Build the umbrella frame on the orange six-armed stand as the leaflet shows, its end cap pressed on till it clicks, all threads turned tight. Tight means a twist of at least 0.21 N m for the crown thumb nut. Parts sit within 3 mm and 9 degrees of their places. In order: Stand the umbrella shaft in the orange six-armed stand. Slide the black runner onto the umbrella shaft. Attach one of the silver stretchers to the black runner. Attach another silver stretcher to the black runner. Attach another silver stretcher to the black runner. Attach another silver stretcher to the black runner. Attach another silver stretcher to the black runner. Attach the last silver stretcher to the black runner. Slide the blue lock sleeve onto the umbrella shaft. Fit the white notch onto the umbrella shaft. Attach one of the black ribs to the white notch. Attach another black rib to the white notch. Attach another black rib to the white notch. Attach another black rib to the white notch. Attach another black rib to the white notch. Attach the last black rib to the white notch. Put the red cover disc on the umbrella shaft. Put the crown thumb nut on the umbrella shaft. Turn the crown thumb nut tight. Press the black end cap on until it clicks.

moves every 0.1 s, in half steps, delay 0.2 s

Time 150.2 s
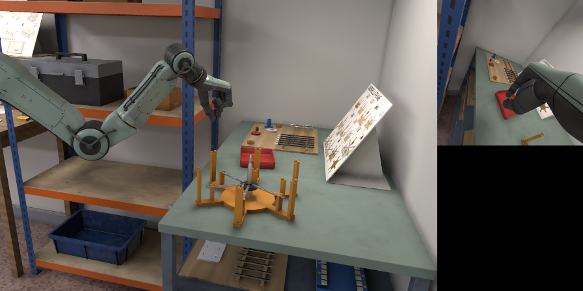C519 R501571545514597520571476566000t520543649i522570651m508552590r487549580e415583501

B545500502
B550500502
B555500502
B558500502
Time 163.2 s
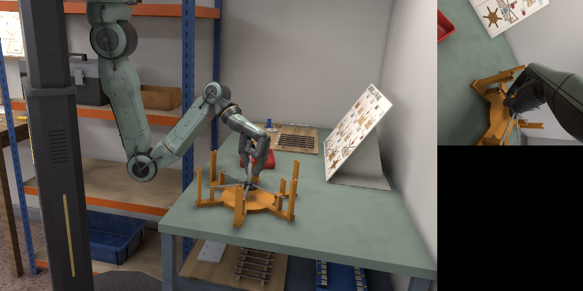C519 R527599493495587451594488469000t520546649i522566650m508554575r487551567e440613531

hold
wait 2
R500504500
R500508500
R500508500
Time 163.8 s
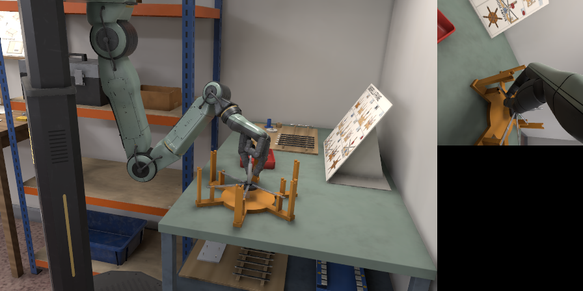C519 R527599493495587451594488469000t520547648i522566650m508554575r487551567e440613531

R500506500
R500504500
hold
hold
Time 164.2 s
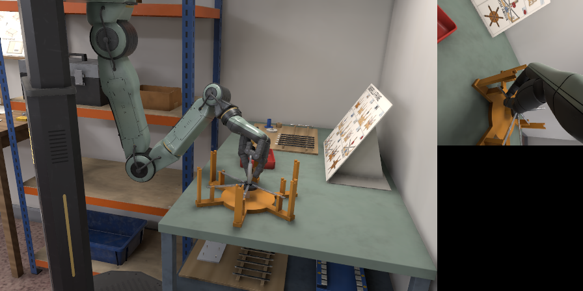C519 R527601493495587451594488469000t520547648i522566650m508554575r487551567e439613531

Rt501506498i501493498
Rt500499500i500499500
Ri500501500
hold
Rt500499500i500501500
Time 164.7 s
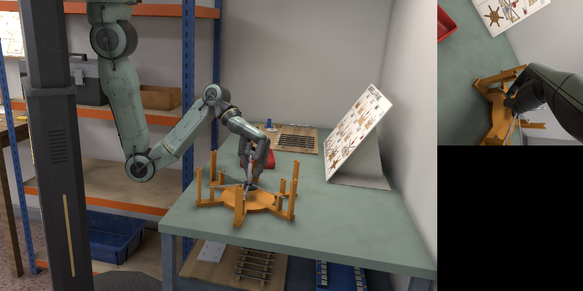C519 R527601493495587451594488469000t519545649i522568651m508554575r487551567e439613531

Ri500501500
Rt500496500i499504500
hold
Rm500500502r500499502
Rm500499506r500499506
Rm500499505r500498509
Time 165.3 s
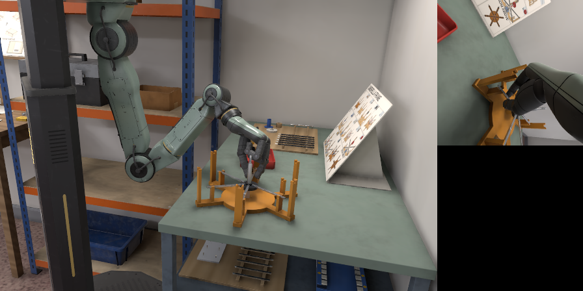C519 R527601493495587451594488469002t519542649i521571651m508554575r487551567e439613531

Rm500499508r500498508
Rm500500505r500499506
Rm500501505
Rm500500503r500500502
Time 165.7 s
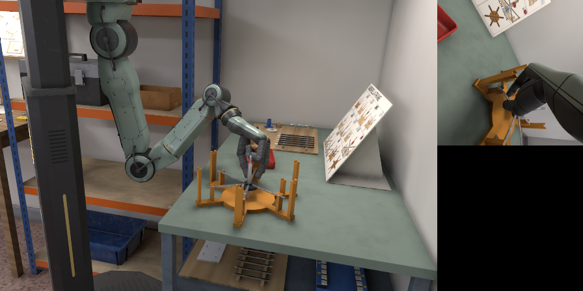C519 R527601493495587451594488469003t519541649i521572651m508552583r487549577e439613531

R500486502t500501500i500497499m500500504
R500462502t501505499i501493498m500500502
R502438506498498500500t500501500i500498500m500500502
R506422514498494502500t500503499i500498499
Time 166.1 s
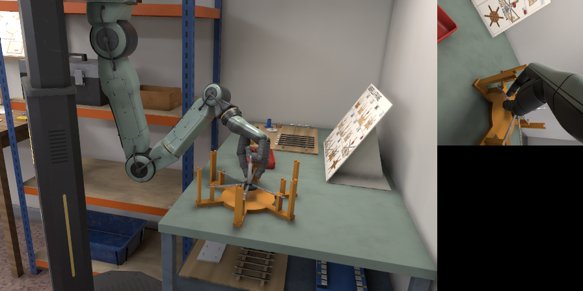C519 R527599493495587451594488469001t519541649i521571650m508552588r487548579e442613531

R511422532496488502500t500508498i501493498m500500498r500500498
R520432555494482502500t499500500i500499500m499500500r500500501
R532450577494474502500t500503499i500497499m500500499r500500499
R543468595494468502500t500496501i499505501m500500502r500500501
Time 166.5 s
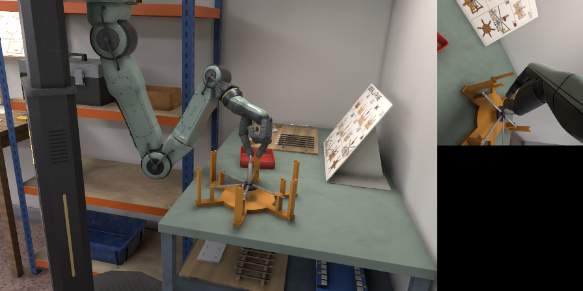C519 R528584497498586449596487475000t520546648i522566649m508552589r487549579e454609532

R551482608494462500500t500497501
R555494612496460500500m500500501r500500501
R555504612500460500500
R557512610502460498500
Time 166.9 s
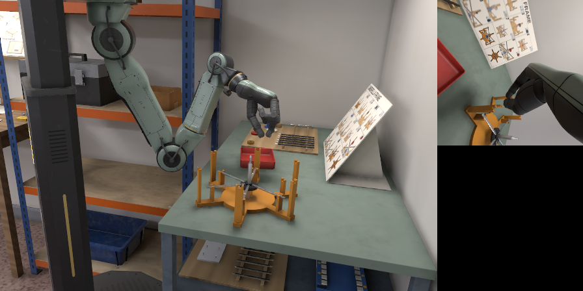C519 R538576517510583445599487499000t519545648i522568649m508552590r487548579e463606539

R557516610502460498500
R557518610504460498500
R557520610504460500500
R557522608504462500500
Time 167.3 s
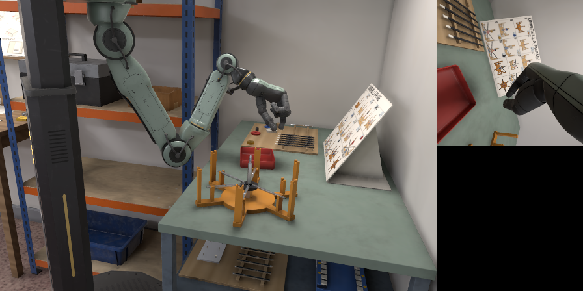C519 R552578542525583450595488528000t519543648i522569650m508553590r487548580e465604545

R557522610506464500500
R555522610506464500500
R555522610506464500500
R553524610506466500500
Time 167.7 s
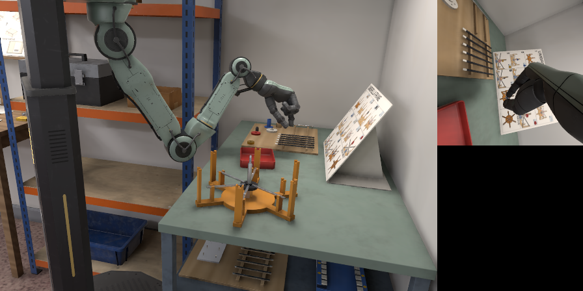C519 R565582566537584460584488553000t519543648i522569650m508553590r487549580e469601551

R551522612508466500500
R551520614506466500500
R549520612506470502500
R544520615506470502500
